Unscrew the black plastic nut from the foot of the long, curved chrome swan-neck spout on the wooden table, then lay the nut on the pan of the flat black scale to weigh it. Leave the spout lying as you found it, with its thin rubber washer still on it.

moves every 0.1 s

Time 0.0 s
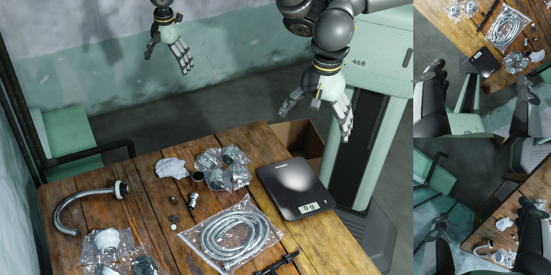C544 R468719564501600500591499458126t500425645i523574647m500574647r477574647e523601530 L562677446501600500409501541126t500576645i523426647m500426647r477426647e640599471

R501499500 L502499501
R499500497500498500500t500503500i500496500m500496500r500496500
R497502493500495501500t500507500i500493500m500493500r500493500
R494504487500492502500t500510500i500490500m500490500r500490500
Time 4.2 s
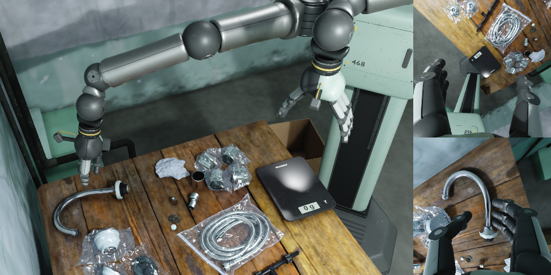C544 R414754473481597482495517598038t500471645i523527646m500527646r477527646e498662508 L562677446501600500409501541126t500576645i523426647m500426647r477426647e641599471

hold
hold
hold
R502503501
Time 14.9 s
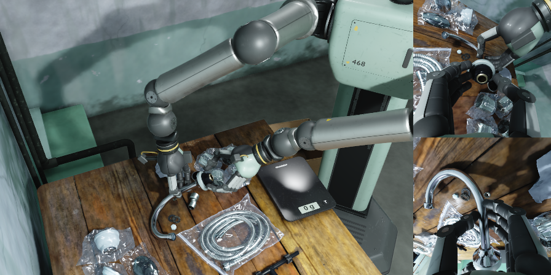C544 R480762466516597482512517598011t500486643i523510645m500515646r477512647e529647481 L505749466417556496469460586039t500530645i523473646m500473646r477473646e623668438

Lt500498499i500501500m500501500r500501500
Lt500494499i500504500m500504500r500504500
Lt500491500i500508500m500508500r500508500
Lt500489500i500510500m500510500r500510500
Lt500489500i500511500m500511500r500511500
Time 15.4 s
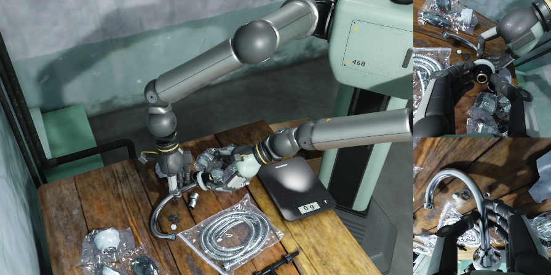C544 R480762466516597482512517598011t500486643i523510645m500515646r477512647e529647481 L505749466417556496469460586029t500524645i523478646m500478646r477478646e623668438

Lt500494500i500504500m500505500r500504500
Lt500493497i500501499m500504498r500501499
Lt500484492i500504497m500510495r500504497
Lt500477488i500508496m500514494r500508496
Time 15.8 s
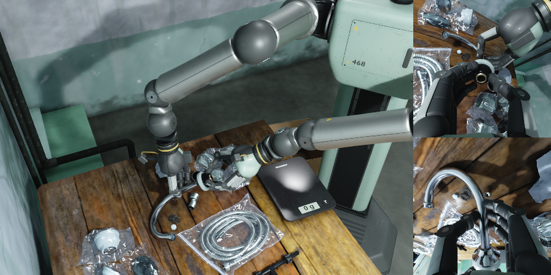C544 R480762466516597482512517598011t500486643i523510645m500515646r477512647e529647481 L505749466417556496469460586024t500520645i523484646m500479647r477484646e623668438

Lt500480490m500515494
R501499501 Lt500480491i500507498m500520494r500507498
Lt500483492i500504499m500522493r500504499
Lt500482492m500524492
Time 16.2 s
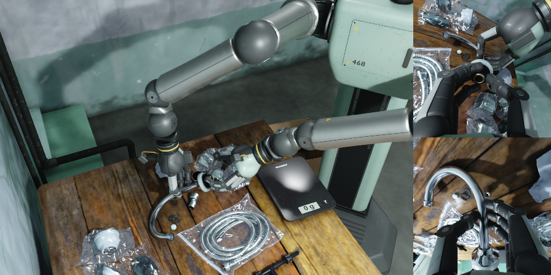C544 R481762466515597482512517598011t500486644i523510645m500515646r477511647e529647481 L505749466418556496469460586022t500515643i523493642m500476647r477492643e623668438

Li500501500r500503499
L502498500503498500500
L502498500507495501500
L502498500510493501500
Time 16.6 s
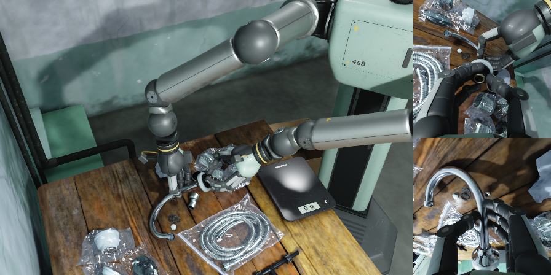C544 R481762466515597482512517598011t500486644i523510645m500515646r477511647e529647481 L505749466417556496466456583022t500515643i523494642m500476647r477492643e624669437

R501499501500500499500 L501498500513492501500
Rt500518492i500495499m500478489r500487493 L501499500515490501500
L502499500517489501500
L502498500518488501500
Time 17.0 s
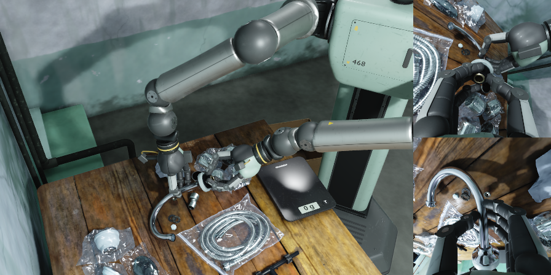C544 R480762466515597482512517598011t500486644i523510645m500515646r477512647e529647481 L505749466417556496456440567022t500515643i523494642m500476647r477492643e626675436

L501498500520487501500
L502498499518488501500t500482492i500501500m500525492r500503499
L502499500515490500500
L502499501509494500500
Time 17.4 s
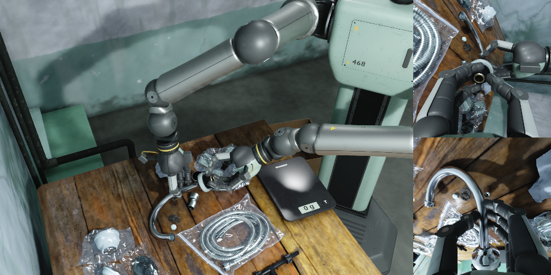C544 R481762466515597482512517598011t500486644i523510645m500515646r477512646e529647481 L505749466418557496447425540022t500515643i523494642m500476647r477493642e629682435

hold
Li500501500m500526491r500503499
R501499500
L502499500502499501500
L502498500509494501500
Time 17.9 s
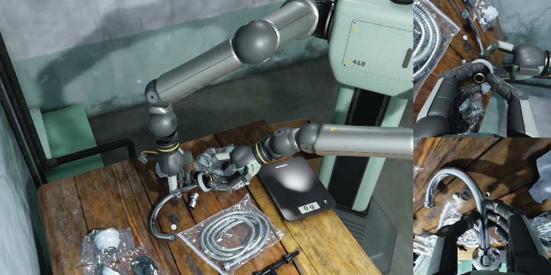C544 R480762466515597481512517598011t500486644i523510645m500515646r477512646e529647481 L505749466418556496446424537022t500515644i523495642m500476647r477493643e629683435

L502498500518488501500
L502499500529481501500
Ri500496500r500485493 L502499500538475502500
L502499500542472502500
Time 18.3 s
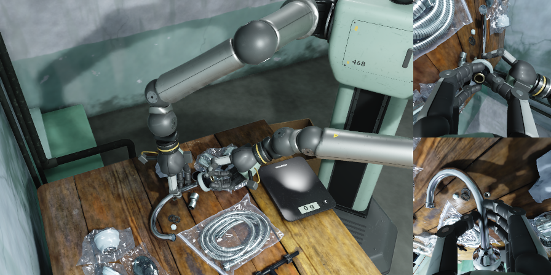C544 R480762466515597481512517598011t500486644i523510645m500515646r477512647e529647481 L505749466418556496444418487022t500515644i523495642m500476647r477493643e633694435

L502499499542471502500
L502499500541472502500
L503499500542471502500
L503499499542472502500
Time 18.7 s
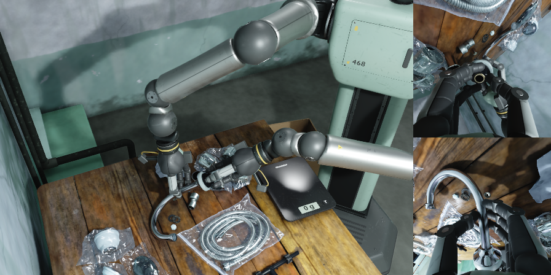C544 R480762466515597481512517598011t500486644i523509646m500515646r477512647e529647481 L505749466418557496467447422022t500516644i523495642m500476647r477494643e637711441

L502500500542471502500
L502500500541471502500
L502499500541472502500
L503500500542471501500
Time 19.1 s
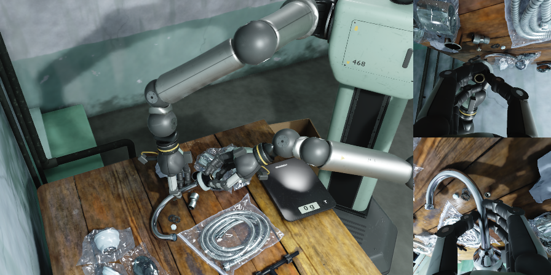C544 R480762466516597481512517598011t500486644i523509646m500515646r477512647e529647481 L505749466417556497508507401022t500516644i523495642m500476647r477494643e639727452

L503500500541470501500t500481492i500501500m500527491
L502500500540471501500
L502500500540471501500e498519535
L502500500541471501500e498510520
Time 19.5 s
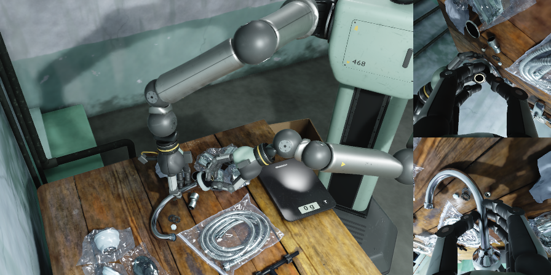C544 R480762465516597481512517598011t500486644i523509646m500515646r477511647e529647481 L505749466417556497545562436022t500516644i523496642m500476647r477494643e639738468

L502500500541471501500t500480491i500502500m500528490r500503500e499502504
L501499500541471501500e499500501
L501499500541471501500e498499501
L501499501541471501500t500479490i500501499r500504498e498498499
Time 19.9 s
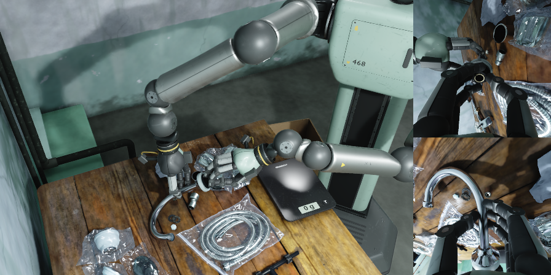C544 R480762465516597481512517598011t500486644i523510646m500515646r477511646e529647481 L505749466417556497555583508022t500516645i523497643m500476647r477494643e639739470

L501499501541471501500e498497496
Rt500517493i500496498r500486492 L502499500542471501500e498498498
L502499500541472501500e498500502
L501498501533477501500m500529489r500503499e497499502
